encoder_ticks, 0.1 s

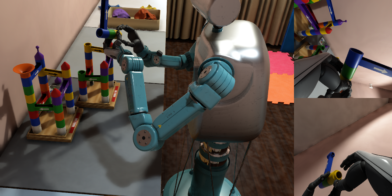R joints 23 32 -35 121 64 32 20, 481 -98 1128, 45 81 38, 43 -57 70, 43, tips 15 19 124, 21 77 125, 4 78 125. L joints 48 19 -39 124 34 -46 151, 507 -49 1145, 15 -89 42, -79 14 59, 31, tips 15 -23 124, 22 -69 125, 5 -69 125. Torso joints 255. Base. Camera 173 1119 1663, 12 -81 -57, -98 -18 4
2312,2410,1647,3429,2781,2408,2280,43,15,19,124,21,77,125,4,78,125,2597,2268,1608,3457,2440,1527,3762,31,15,-23,124,22,-69,125,5,-69,125,255,0,0,2048

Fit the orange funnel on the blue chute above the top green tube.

2323,2364,1663,3432,2818,2347,2219,42,15,17,124,21,76,125,4,76,125,2597,2268,1607,3457,2440,1527,3762,16,19,-56,112,21,-47,117,4,-59,122,255,0,0,2048
